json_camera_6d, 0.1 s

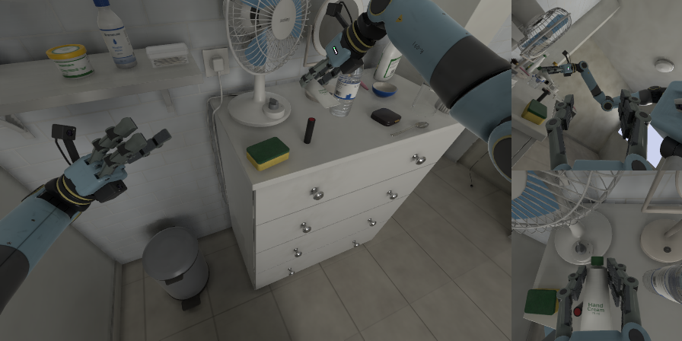R 146 -239 583, -43 22 87, 82 -30 48, 35. L -168 -60 351, 83 -54 -15, -9 13 -99, 74. Head -21 46. Camera 1334, 0 -69 -72
{"right": {"position": [0.146, -0.239, 0.583], "rotation": [-0.368, -0.928, 0.054, 0.824, -0.299, 0.482], "gripper": 0.035}, "left": {"position": [-0.168, -0.060, 0.351], "rotation": [-0.550, -0.833, -0.062, -0.089, 0.132, -0.987], "gripper": 0.074}, "head": [-0.375, 0.805]}

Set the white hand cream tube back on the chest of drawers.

{"right": {"position": [0.165, -0.225, 0.632], "rotation": [-0.367, -0.927, 0.082, 0.887, -0.322, 0.330], "gripper": 0.000}, "left": {"position": [-0.168, -0.059, 0.350], "rotation": [-0.549, -0.833, -0.062, -0.089, 0.133, -0.987], "gripper": 0.074}, "head": [-0.375, 0.804]}
